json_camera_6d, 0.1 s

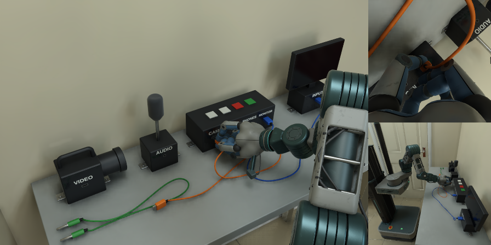R 106 51 1130, -72 1 69, -33 -89 -33, 2, tips 0 -20 160, -15 0 129, 0 2 148, 22 0 97. Base. Camera 785, -2 -80 -60
{"arm": {"position": [0.106, 0.051, 1.130], "rotation": [-0.610, 0.461, -0.645, -0.326, -0.887, -0.326], "gripper": 0.002, "thumb": [0.000, -0.020, 0.160], "index": [-0.015, 0.000, 0.129], "middle": [0.000, 0.002, 0.148], "ring": [0.022, 0.000, 0.097]}, "base": [0.000, 0.000, 0.000]}

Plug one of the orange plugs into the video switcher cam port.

{"arm": {"position": [0.110, 0.050, 1.114], "rotation": [-0.593, 0.495, -0.636, -0.416, -0.864, -0.285], "gripper": 0.000, "thumb": [0.000, 0.008, 0.145], "index": [-0.018, 0.000, 0.127], "middle": [0.000, -0.015, 0.136], "ring": [0.023, 0.000, 0.098]}, "base": [0.000, 0.000, 0.000]}
